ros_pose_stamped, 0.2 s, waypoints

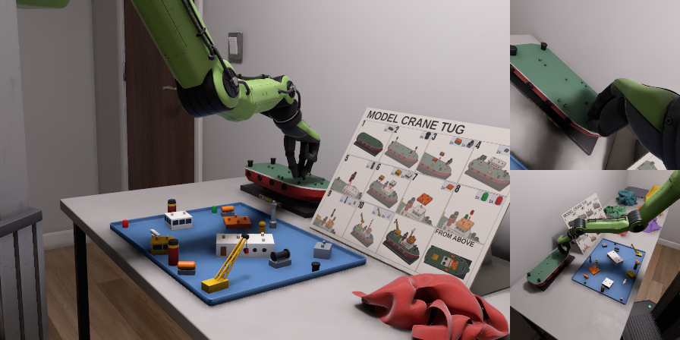R 600 -338 102, 0 -1 -100, 89 -45 0, 4, tips 15 36 124, 23 56 125, 6 55 125, -10 43 56. Base. Camera -689 -659 397, 93 31 -22, 32 -95 2
pose: {position: {x: 0.6004, y: -0.3384, z: 0.1015}, orientation: {x: 0.852, y: 0.523, z: 0.000, w: 0.003}}
gripper: {position: 0.0044}
thumb: {thumb_x: 0.0149, thumb_y: 0.0362, thumb_z: 0.1241}
index: {index_x: 0.0234, index_y: 0.0565, index_z: 0.1252}
middle: {middle_x: 0.0062, middle_y: 0.0547, middle_z: 0.1251}
ring: {ring_x: -0.0100, ring_y: 0.0425, ring_z: 0.0558}
base: {forward: 0.0000, left: 0.0000, turn_left: 0.000}

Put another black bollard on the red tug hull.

pose: {position: {x: 0.5995, y: -0.3403, z: 0.0901}, orientation: {x: 0.853, y: 0.523, z: 0.000, w: 0.004}}
gripper: {position: 0.0000}
thumb: {thumb_x: 0.0160, thumb_y: 0.0524, thumb_z: 0.1181}
index: {index_x: 0.0223, index_y: 0.0484, index_z: 0.1220}
middle: {middle_x: 0.0056, middle_y: 0.0464, middle_z: 0.1213}
ring: {ring_x: -0.0100, ring_y: 0.0435, ring_z: 0.0558}
